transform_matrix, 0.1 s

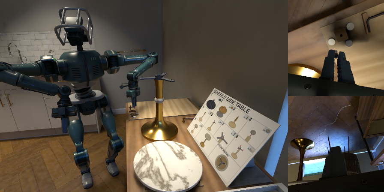R 443 -205 122, 55 -18 -82, 32 95 0, 0. L 321 256 106, 1 0 -100, -53 85 -1, 8. Base. Camera 1263 -193 559, -82 46 -35, 50 86 -4
right matrix: -0.775 0.317 0.547 0.443 0.258 0.949 -0.183 -0.205 -0.577 -0.001 -0.817 0.122; gripper: 0.000
left matrix: -0.846 -0.534 0.014 0.321 -0.534 0.846 0.001 0.256 -0.012 -0.006 -1.000 0.106; gripper: 0.008
base: 0.000 0.000 0.000

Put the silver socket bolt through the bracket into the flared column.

right matrix: -0.775 0.316 0.547 0.443 0.258 0.949 -0.183 -0.205 -0.577 -0.001 -0.817 0.122
left matrix: -0.875 -0.484 0.012 0.348 -0.484 0.875 0.004 0.261 -0.012 -0.003 -1.000 0.149; gripper: 0.000
